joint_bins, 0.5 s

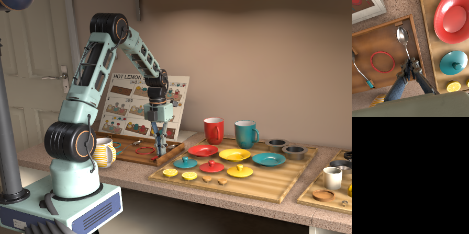R joints 1 32 6 100 -4 49 8, 529 34 836, -1 0 -100, -1 -100 0, 4. Torso joints 258. Base. Camera -829 -866 1411, 82 50 -27, 50 -86 -6

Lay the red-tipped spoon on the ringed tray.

128 128 128 128 128 128 128 34 128 128 128 128
